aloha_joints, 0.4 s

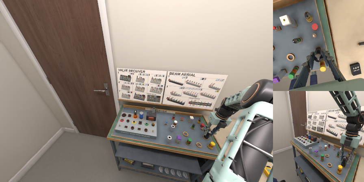R joints 37 45 5 87 -5 49 -30, 500 -308 77, 0 0 -100, 0 -100 0, 34. Torso joints 377. Base. Camera 8 151 713, 82 15 -55, 18 -98 0
[0.644, 0.785, 0.093, 1.511, -0.086, 0.853, -0.519, 0.25, 0.377, 0.000, 0.000, 0.000]

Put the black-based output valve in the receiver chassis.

[0.635, 0.730, 0.096, 1.519, -0.081, 0.900, -0.511, 0.21, 0.377, 0.000, 0.000, 0.000]
